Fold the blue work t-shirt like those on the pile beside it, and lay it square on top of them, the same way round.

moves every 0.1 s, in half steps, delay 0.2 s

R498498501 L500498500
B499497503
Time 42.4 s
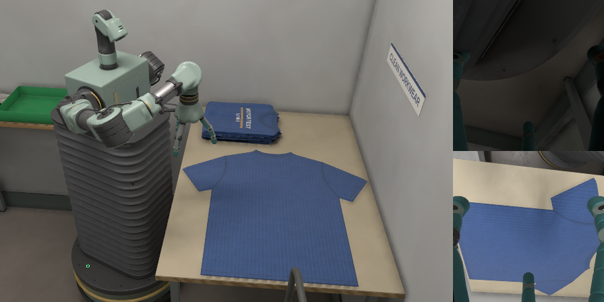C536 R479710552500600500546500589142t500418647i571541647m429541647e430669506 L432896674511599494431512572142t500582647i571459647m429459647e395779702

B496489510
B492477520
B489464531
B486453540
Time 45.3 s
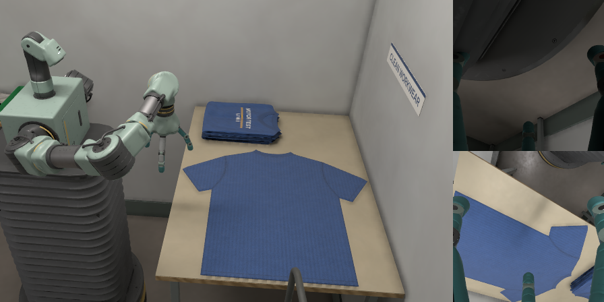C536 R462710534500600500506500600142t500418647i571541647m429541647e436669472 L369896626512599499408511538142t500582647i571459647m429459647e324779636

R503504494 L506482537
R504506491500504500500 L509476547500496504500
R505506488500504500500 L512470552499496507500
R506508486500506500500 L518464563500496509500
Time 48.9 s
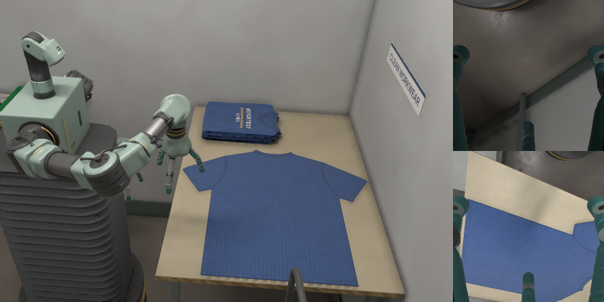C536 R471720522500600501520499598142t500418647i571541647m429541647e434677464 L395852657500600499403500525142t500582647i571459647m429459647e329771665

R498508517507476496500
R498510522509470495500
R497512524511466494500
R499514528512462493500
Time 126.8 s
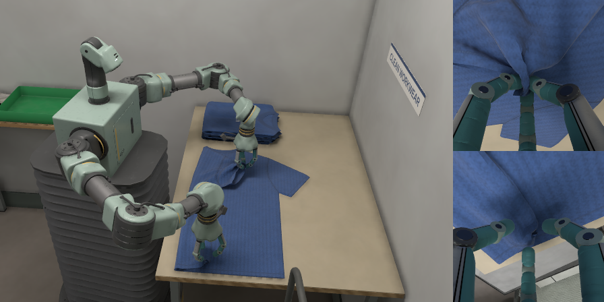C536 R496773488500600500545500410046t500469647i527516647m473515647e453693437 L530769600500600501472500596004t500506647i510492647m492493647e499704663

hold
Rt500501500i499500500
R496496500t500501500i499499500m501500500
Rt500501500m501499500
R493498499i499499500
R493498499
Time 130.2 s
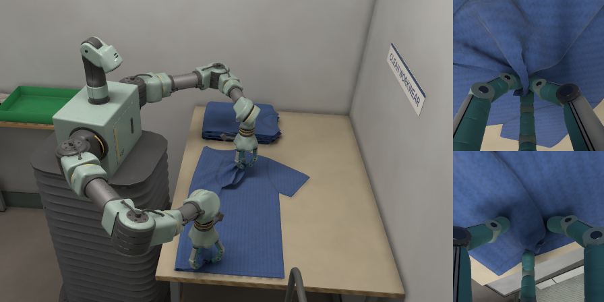C536 R494780488500600500545500410051t500467646i529517647m471516646e452698436 L530769600500600501472500596004t500506647i510492647m492493647e499704663

Rt500505500i495498500m504498500
Rt500505500i495498500m504498500
Rt500505500i496498500m504498500
Rt500505500i496497500m504498500
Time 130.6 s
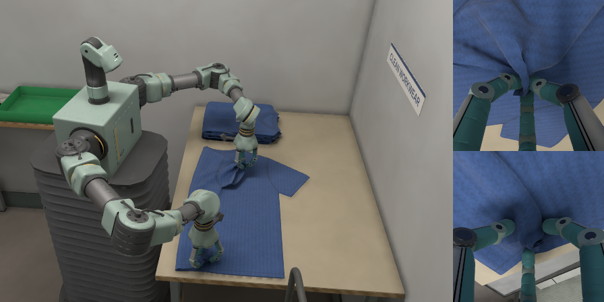C536 R494780488500600500545500410039t500473646i524514647m475514646e452698436 L530769600500600501472500596004t500506647i510492647m492493647e499704663

Rt500505500i496497500m504498500
Rt500505500i496497500m504498500
Rt500505500i495497500m504498500
Rt500505500i495498500m504497500
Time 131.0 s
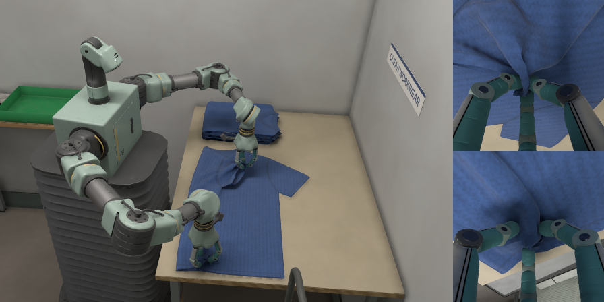C536 R494780488500600500545500410029t500479647i519511647m479512647e452698436 L530769600500600500472500596004t500506647i510492647m492493647e499704663

Rt500505500i495497500m504497500
Rt500505500i495497500m505497500
Rt500506500i495497500m505497500
Rt500506499i494497499m506497499
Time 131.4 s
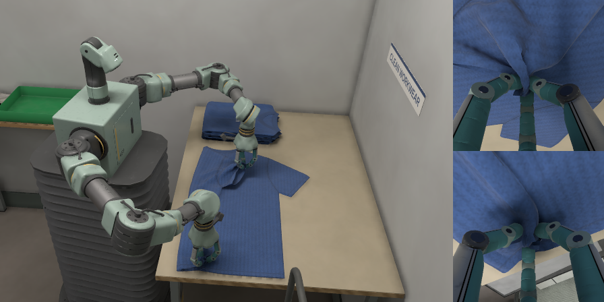C536 R494780488500600500545500410018t500484647i514508647m483510647e452698436 L530769600500600500472500596004t500506647i510492647m492493647e499704663

Rt500507499i494497499m506496499
Rt500507499i494497499m507496499
Rt500501499i494496499m503498499
Ri493495499m503498498
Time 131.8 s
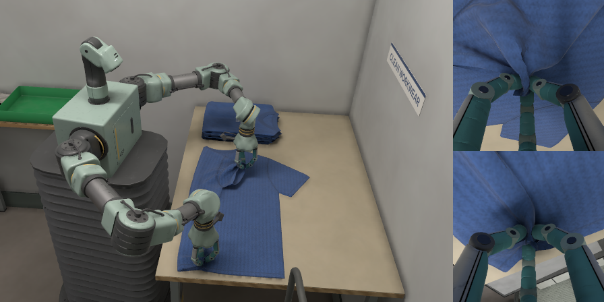C536 R494780488500600500545500410010t500489647i510506648m485509648e452698436 L530769600500600500472500596004t500506647i510492647m492493647e499704663

Rt500512495i487492492m515491492
Rt500522488i476486481m527485482
Rt500530481i467481469m535480472
Ri467480469
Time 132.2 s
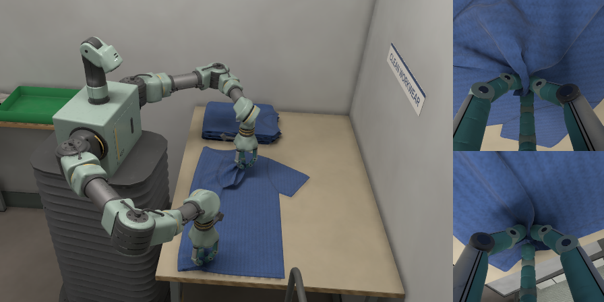C536 R494780488500600500545500410008t500489648i508504649m486507648e452698436 L530769600500600500472500596004t500506647i510492647m492493647e499704663

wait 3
R496500500
hold
hold
R495500498
hold
hold
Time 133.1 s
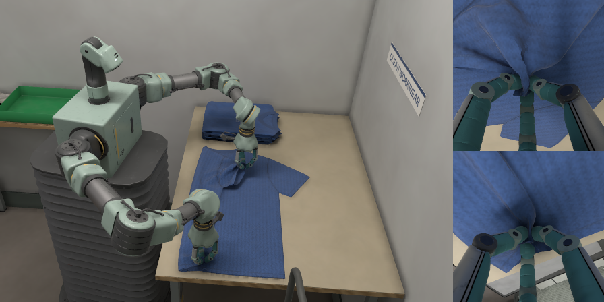C536 R494780488501600500545500411004t500492647i507506648m489505647e452698436 L530769600500600500472500596004t500506647i510492647m492493647e499704663

hold
R496498500
hold
hold
R496500500
hold
R496500500501500502500
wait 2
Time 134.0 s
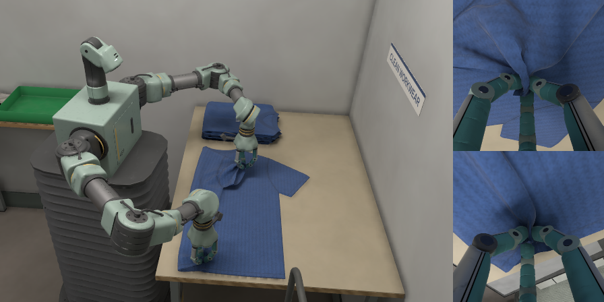C536 R493780488501600500545500411004t500492647i507506648m489505647e452698436 L530769600500600500472500596004t500506647i510492647m492493647e499704663

R496500500
hold
hold
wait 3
R496496500 L496496500
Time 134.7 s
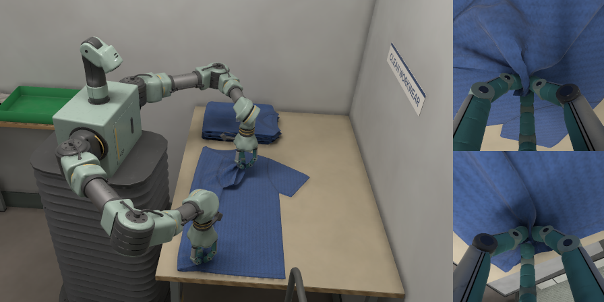C536 R493780488500600500545500411004t500492647i507506648m489505647e452698436 L530769600500600500472500596004t500506647i510492647m492493647e499704663

R495494498 L494494501
R491488500 L490490503
R491484500 L488486504
R489480501 L486484503
R489480501 L486484503
R488480502499500498500 L486484503498498501500
